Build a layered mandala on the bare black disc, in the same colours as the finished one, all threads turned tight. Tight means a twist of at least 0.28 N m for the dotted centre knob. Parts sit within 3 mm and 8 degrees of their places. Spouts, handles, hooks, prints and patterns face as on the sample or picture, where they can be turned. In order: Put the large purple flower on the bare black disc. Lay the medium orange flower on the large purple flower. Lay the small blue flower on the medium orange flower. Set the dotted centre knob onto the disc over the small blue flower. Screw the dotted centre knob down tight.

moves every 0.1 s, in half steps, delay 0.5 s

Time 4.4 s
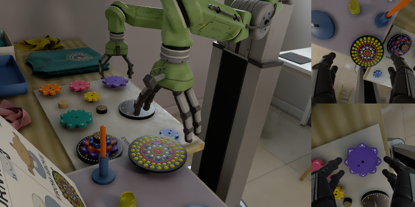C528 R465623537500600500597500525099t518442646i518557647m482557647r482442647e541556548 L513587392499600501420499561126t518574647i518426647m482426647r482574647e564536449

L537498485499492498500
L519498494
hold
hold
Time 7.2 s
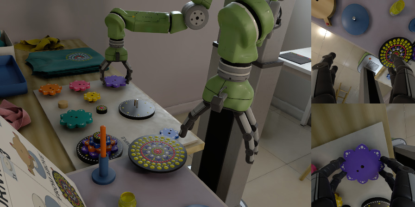C528 R464629538500600500597500525085t519448647i518549647m482547647r482450647e540557548 L539588378500600500413500549126t518574647i518426647m482426647r482574647e569536448

R516466423500570500500
R520472423500570500500i500478498
R526480425497570499500
R530490430497570499500
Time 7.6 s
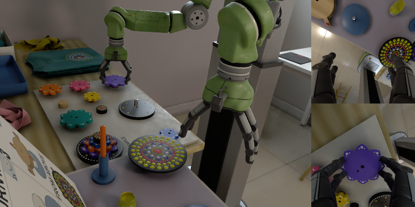C528 R464627534500600500600500505080t520451647i518547647m482545647r482451647e540557549 L539588378500600500413500549126t518574647i518426647m482426647r482574647e569536448

R536498433497570499500
R541502435498570501500
R546504438497570499500
R552504440497570499500
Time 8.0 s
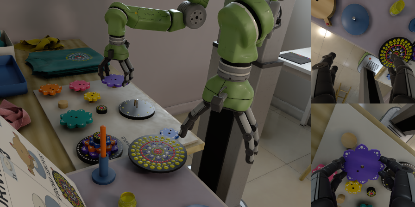C528 R467620518500600501590501457080t520451647i518547647m482545647r482451647e536557552 L539588378500600500413500549126t518574647i518426647m482426647r482574647e569536448

R556504444499570498500
R553504452499570498500t498513500i501477498m501480498r501523498
R548504461497568499500
R537502475497556499500
